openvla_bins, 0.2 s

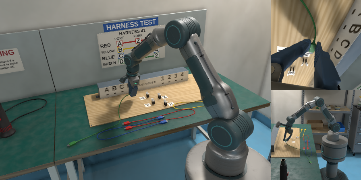R -24 15 1287, -4 74 67, -37 -64 68, 17. Base. Camera 679, -7 -88 -47

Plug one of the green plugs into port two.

163 121 139 127 124 127 35 128 128 128
